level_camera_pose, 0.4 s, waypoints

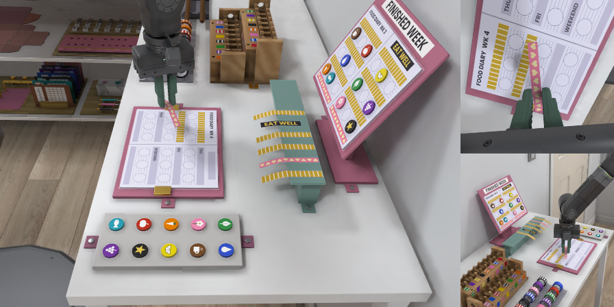R -110 495 728, 0 100 0, -91 0 -42, 12. Camera 564, 3 66 75, 100 -5 0
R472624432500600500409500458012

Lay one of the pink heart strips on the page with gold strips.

R460628432500600500401500488009
